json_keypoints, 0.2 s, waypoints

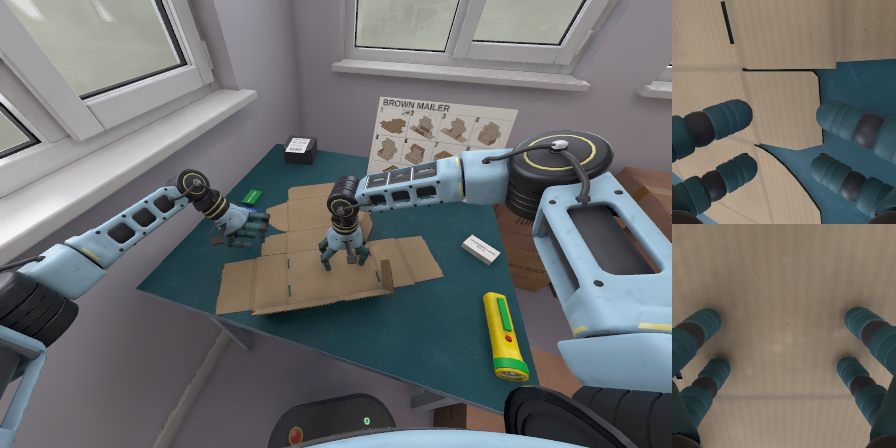R 469 -86 16, 0 0 -100, -2 100 0, 74, tips 18 -46 131, 19 45 131, -19 44 131, -19 -45 131. L 549 133 40, -9 -52 -85, 14 84 -53, 31, tips 19 24 109, 19 -24 109, -19 -24 109, -19 24 109. Base. Head -9 47. Camera 129 -11 534, 67 -11 -73, -16 -99 0
{"right": {"points": [469.1, -86.4, 136.5, 470.2, -133.1, 16.4, 468.3, -39.3, 16.5], "thumb": [18.5, -45.6, 130.9], "index": [18.6, 44.5, 130.9], "middle": [-18.6, 44.5, 130.9], "ring": [-18.6, -45.4, 130.8]}, "left": {"points": [559.9, 195.6, 141.4, 552.7, 154.5, 26.0, 545.8, 111.4, 53.2], "thumb": [18.6, 23.9, 108.9], "index": [18.6, -23.8, 109.1], "middle": [-18.6, -23.5, 109.0], "ring": [-18.6, 23.9, 109.2]}, "base": [0.0, 0.0, 0.000], "head": [-0.157, 0.825]}

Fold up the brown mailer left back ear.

{"right": {"points": [468.9, -86.9, 126.3, 469.6, -133.8, 6.3, 467.6, -39.8, 6.4], "thumb": [18.6, -44.8, 131.4], "index": [18.6, 45.1, 131.4], "middle": [-18.6, 45.3, 131.1], "ring": [-18.6, -44.8, 131.2]}, "left": {"points": [560.7, 194.9, 137.9, 553.4, 154.3, 22.2, 546.4, 110.4, 49.8], "thumb": [18.6, 23.4, 108.8], "index": [18.6, -24.6, 109.3], "middle": [-18.6, -24.1, 109.2], "ring": [-18.6, 24.5, 109.4]}, "base": [-0.2, 0.0, 0.000]}
